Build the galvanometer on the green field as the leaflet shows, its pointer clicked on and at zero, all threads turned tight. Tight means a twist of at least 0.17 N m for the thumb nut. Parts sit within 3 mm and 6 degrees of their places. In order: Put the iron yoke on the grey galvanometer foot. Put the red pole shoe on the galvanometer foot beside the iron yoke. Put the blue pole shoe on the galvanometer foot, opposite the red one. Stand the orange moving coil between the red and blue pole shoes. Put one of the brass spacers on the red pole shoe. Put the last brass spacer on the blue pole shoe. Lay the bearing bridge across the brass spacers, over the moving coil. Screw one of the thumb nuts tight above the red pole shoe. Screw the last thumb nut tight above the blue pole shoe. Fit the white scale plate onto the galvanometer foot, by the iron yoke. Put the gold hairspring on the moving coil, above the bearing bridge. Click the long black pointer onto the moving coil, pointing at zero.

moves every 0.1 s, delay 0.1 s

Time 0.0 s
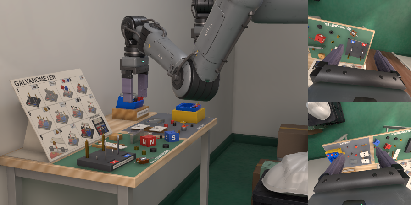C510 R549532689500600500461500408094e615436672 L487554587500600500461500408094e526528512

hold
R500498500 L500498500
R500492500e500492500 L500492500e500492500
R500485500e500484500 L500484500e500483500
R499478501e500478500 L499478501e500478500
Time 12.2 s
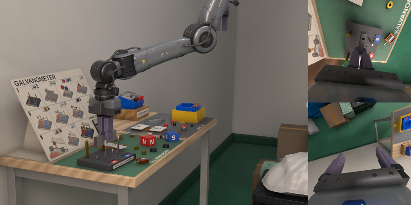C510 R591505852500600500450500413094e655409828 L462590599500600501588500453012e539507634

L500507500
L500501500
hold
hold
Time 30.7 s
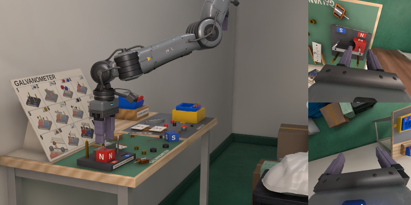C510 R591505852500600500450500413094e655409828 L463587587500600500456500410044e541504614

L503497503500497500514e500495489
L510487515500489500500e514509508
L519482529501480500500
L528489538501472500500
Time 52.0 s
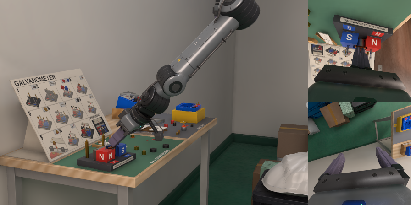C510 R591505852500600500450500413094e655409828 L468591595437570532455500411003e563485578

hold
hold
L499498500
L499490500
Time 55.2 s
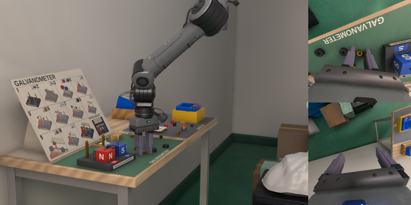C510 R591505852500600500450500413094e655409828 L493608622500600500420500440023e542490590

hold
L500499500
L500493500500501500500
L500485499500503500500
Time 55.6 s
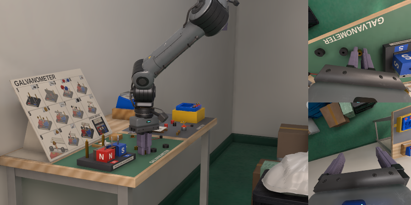C510 R591505852500600500450500413094e655409828 L493608622500600500420500440015e542490590

L498477498500507500500
L496472496500512500500
L490466490500519499500
L484462482500525499500
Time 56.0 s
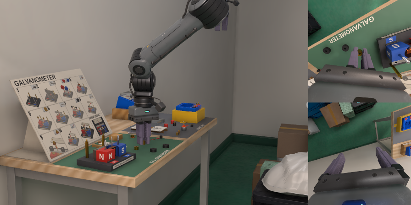C510 R591505852500600500450500413094e655409828 L492597620500600499412499452015e541484585

L476465474501529500500
L472473468501531500500
L468481464500533499500
L465486462500533500500
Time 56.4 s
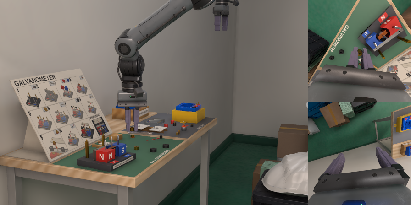C510 R591505852500600500450500413094e655409828 L481583608500600500400500496015e534471578

L466491462500530500500
L469495464499527500500
L474501471499522500500
L481508479500516500500
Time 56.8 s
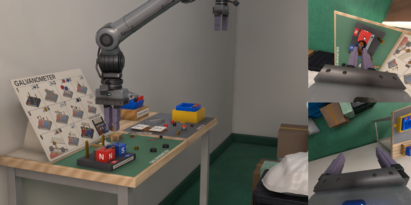C510 R591505852500600500450500413094e655409828 L469580593500600500406500535015e526467580

L490512489500509500500
L497512496499504501500
L500508500499502501500
hold
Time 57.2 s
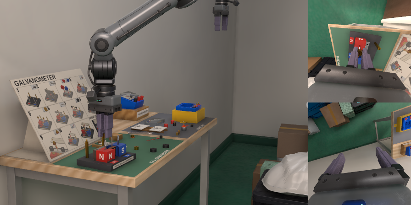C510 R591505852500600500450500413094e655409828 L463584588500600500413500550015e522470586

hold
hold
L500502499
L500504499501503500500
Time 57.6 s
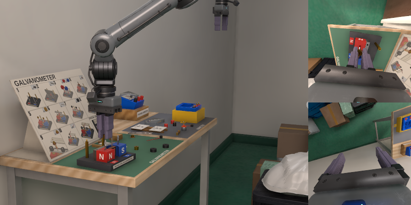C510 R591505852500600500450500413094e655409828 L463585588500600499413500550015e523471586

L500505500501514500500
L499504500500525500500
L499503500500531500500
L500503500500530500500
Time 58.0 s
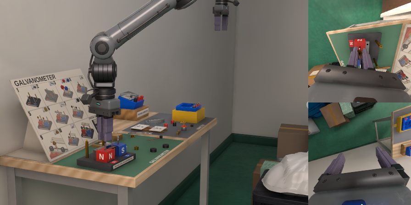C510 R591505852500600500450500413094e655409828 L463586587500600500425500566015e521471587

L500501500500519500500
hold
hold
L500504500
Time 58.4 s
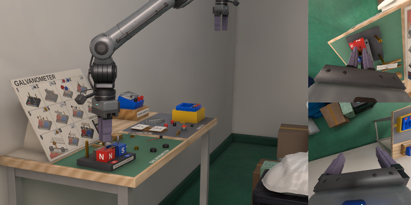C510 R591505852500600500450500413094e655409828 L463587587500600500448500585015e520470588

L500508500
L500512500
L500513500
L500511500
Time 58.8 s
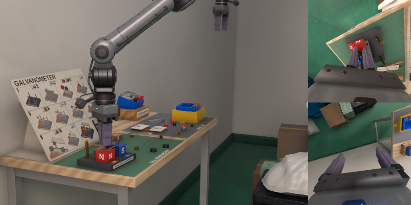C510 R591505852500600500450500413094e655409828 L463591587500600500448500585015e520473590

L500508500
L500504500
L500502500500500500510
L500501499500500500507
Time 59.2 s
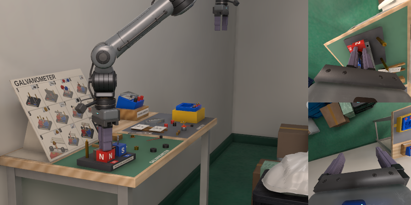C510 R591505852500600500450500413094e655409828 L463594587500600500448500585015e519475594

hold
hold
L500499501
L500492501
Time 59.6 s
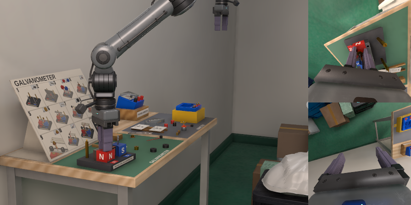C510 R591505852500600500450500413094e655409828 L463594587500600500448500585022e518476594

L500483500
L499473498
L501469502500501500514
L508475517500504500500
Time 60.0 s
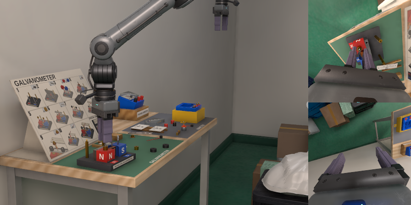C510 R591505852500600500450500413094e655409828 L463587587500600500448500585022e520470588

L517486534500507499500
L521498543500509499500
L521505545500510500500
L521509545501510500500
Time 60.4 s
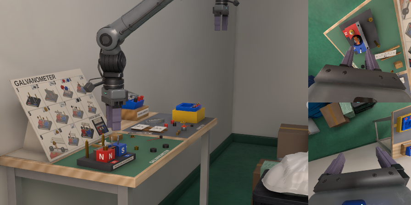C510 R591505852500600500450500413094e655409828 L470581602500600499458501591036e523464581

L521511545501511500500
L521512545500511500500
L520514544500511500500
L519518540500510500500
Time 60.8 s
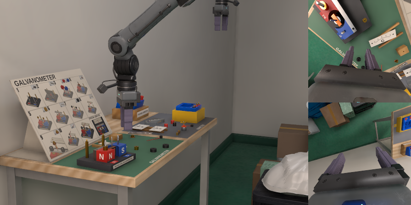C510 R591505852500600500450500413094e655409828 L479586622500600500473500596036e524469584

L516521535500509500500
L512523524500507499500
L506523513500505500500
L501519504500503500500
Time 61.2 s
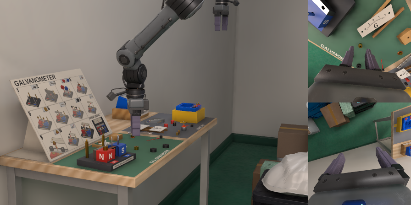C510 R591505853500600500450500413094e655409828 L485595635500600500485500599036e524478591

L501514500500502500500
L500507500
hold
hold
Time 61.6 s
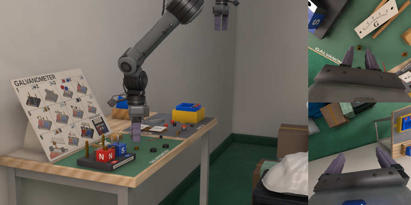C510 R591505852500600500450500413094e655409828 L485600636500600500488500599036e524482594

hold
L500504499
L501509499
L501513500
L501515501
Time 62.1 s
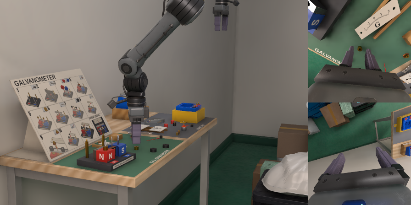C510 R591505852500600500450500413094e655409828 L485602635500600500488500599036e525482595

L500513501
L500510500
hold
L500502500
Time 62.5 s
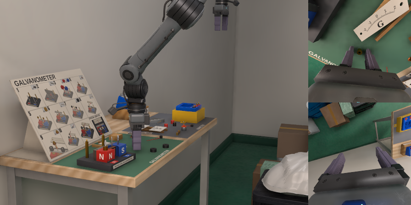C510 R591505852500600500450500413094e655409828 L486607636500600500488500599036e525486599

hold
L500500500500500500464
hold
hold
hold
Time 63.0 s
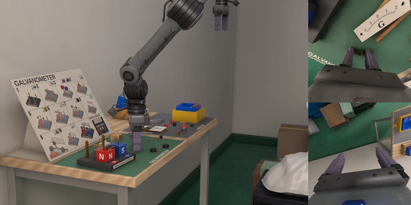C510 R591505852500600500450500413094e655409828 L486608636500600500488500599036e525486599

hold
hold
hold
hold
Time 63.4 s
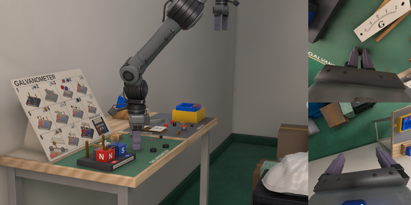C510 R591505852500600500450500413094e655409828 L486608636500600500488500599014e525486599

L500496500
L500490500500499500500
L497484495500498500500
L495480489500496500500
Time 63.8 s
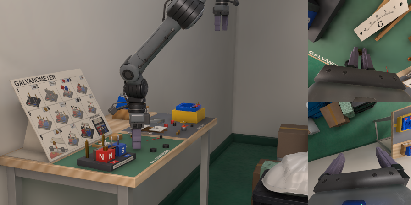C510 R591505852500600500450500413094e655409828 L486606636500600500487500599014e525485597

L492477482501493500500
L489474474501490499500
L485471467500488500500
L484471463500487500500
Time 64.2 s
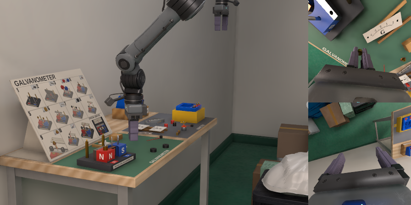C510 R591505852500600500450500413094e655409828 L482596628500600500477500597014e525477590

L484473462500486500500
L484475463500487499500
L485482467500489499500
L488492473500492500500
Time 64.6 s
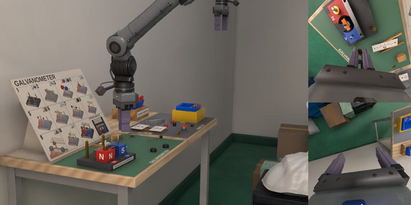C510 R591505852500600500450500413094e655409828 L476585613500600500460500592014e524467582

L493502482500495500500
L497509493
L499510500
hold
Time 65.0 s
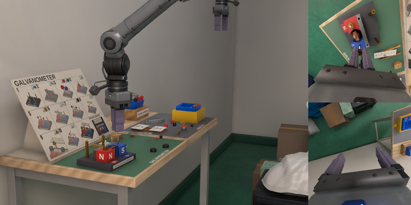C510 R591505852500600500450500413094e655409828 L472583603501600501450500587014e524466581

hold
hold
hold
L500502500
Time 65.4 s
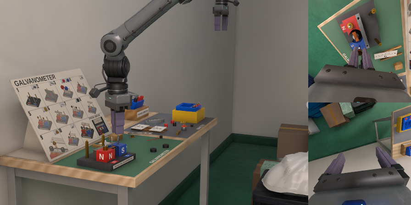C510 R591505852500600500450500413094e655409828 L472585603500600500450500587014e524467582

L500504499500503500500
L500504500500514501500
L500503501500525501500
L499503500500531500500
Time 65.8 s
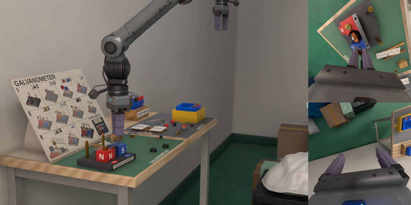C510 R591505852500600500450500413094e655409828 L472586603500600500464500593014e524467582

L499503500500530500500
L500501500500518500500
L500500500500506500500
hold
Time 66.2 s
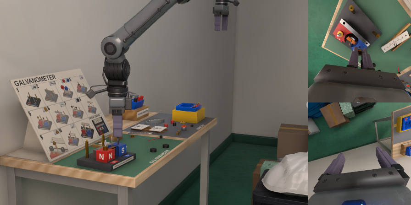C510 R591505852500600500450500413094e655409828 L472587603500600500497500600014e522467583

hold
L500504499
L500508499
L500511500
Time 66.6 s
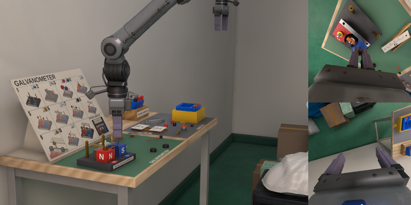C510 R591505852500600500450500413094e655409828 L472588603500600501497499600014e522467584

L500513500
L500512500
L500508500
L500504500
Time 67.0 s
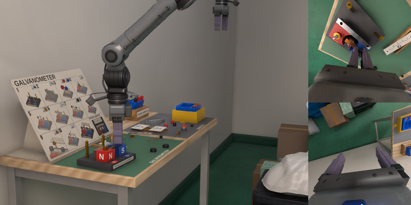C510 R591505852500600500450500413094e655409828 L472593603500600500497500600014e522471587

L500502500500500500510
L500501500500500500508
hold
hold
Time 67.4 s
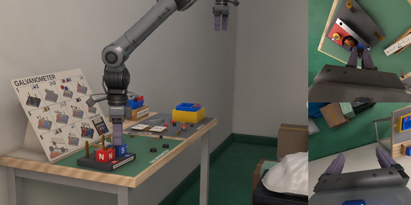C510 R591505852500600500450500413094e655409828 L472594603500600500497500600024e522472587

L500499500
L500491500
L500483502
L501478509
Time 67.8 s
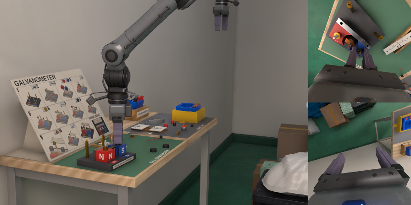C510 R591505852500600500450500413094e655409828 L472592603500600500497500600022e522471586

L504478520500501500500
L507487534
L508497548500501500500
L510504553500502499500
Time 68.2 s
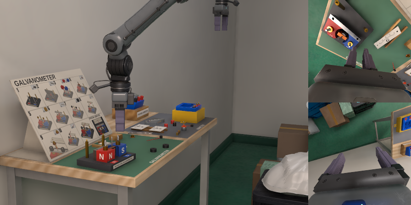C510 R591505852500600500450500413094e655409828 L474584614500600500498500600022e522466583

L509507552
L509508551500502500500e498524522
L510508552
L510508552500502500500
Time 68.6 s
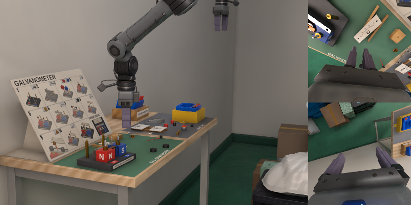C510 R591505852500600500450500413094e655409828 L478587638500600500501500600022e520475591

L508507552
L509508552500502500500
L509508551500502500500
L509508551500502500500
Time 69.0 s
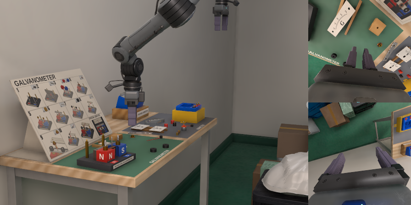C510 R591505852500600500450500413094e655409828 L481591661500600500504500600022e519484605

L509508551
L509509550500501500500
L509510547500502500500
L507511538
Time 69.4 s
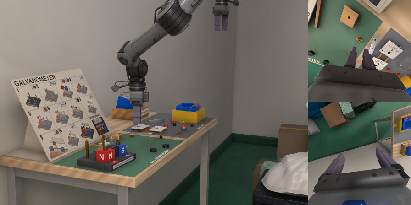C510 R591505852500600500450500413094e655409828 L485595683500600500506500600022e517491621

L505513528
L502514515
L501512505
L500507499
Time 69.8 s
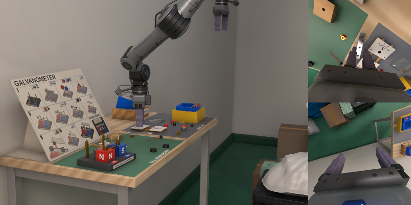C510 R591505853500600500450500413094e655409828 L487600693500600500507500600022e518494634

hold
hold
L500500500
L500501500
L500506501500501500500
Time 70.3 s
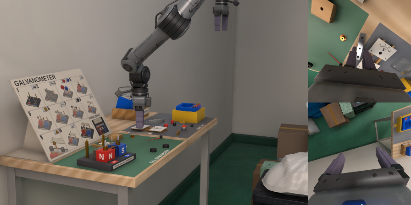C510 R591505852500600500450500413094e655409828 L487602693500600500507500600022e518495635

L500512501
L500515500
L501514500
L500508500
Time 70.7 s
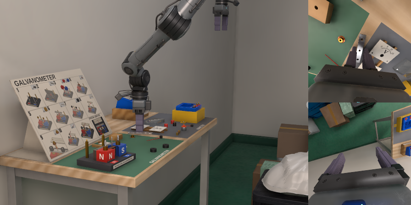C510 R591505852500600500450500413094e655409828 L487606693500600500508500600022e519495638

L500503500
hold
L501500500500500500478
hold
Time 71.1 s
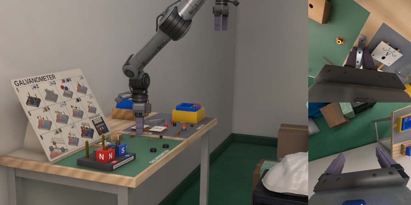C510 R591505852500600500450500413094e655409828 L487608693500600500508500600022e519496640

L500500500
hold
hold
hold
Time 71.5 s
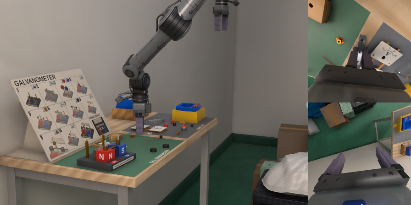C510 R591505852500600500450500413094e655409828 L487608693500600500508500600018e519496639

L500499500
L500493499
L499487496500499500500
L497484488500496500500
L495484479500493500500
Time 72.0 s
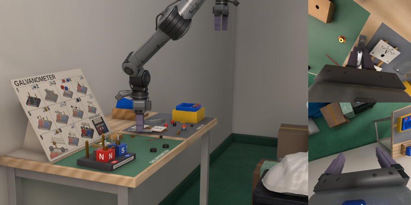C510 R591505852500600500450500413094e655409828 L487604692500600500507500600017e519495637

L493484467500491500500
L491484458500488500500
L490485453500485500500
L490486451500484500500
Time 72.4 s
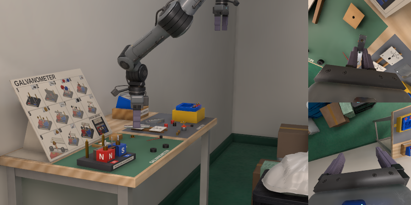C510 R591505852500600500450500413094e655409828 L484597677500600500490500600017e518492622

L490487450500483500500e507489463
L489488450500482499500e508489466
L490488451500482499500
L489487451500482500500
